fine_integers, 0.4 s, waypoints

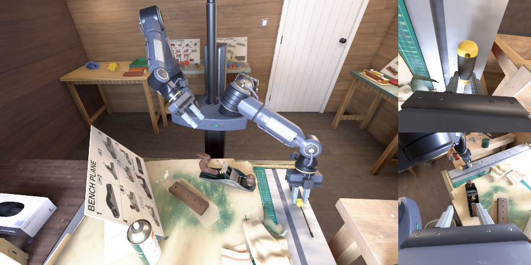R 430 28 262, 11 70 -71, 98 -18 -2, 54. L 552 450 23, 33 4 -94, -16 99 -2, 27. Base. Camera 1038 204 670, -77 -22 -59, -24 97 -5
42955,2764,26182,-19382,-16005,-7828,5439,55154,44958,2269,-2272,27938,137,2654,0,0,0

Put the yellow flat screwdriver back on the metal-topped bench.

42960,2765,26180,-19381,-16003,-7831,5439,55151,44956,1839,-2269,27933,138,27,0,1,-2
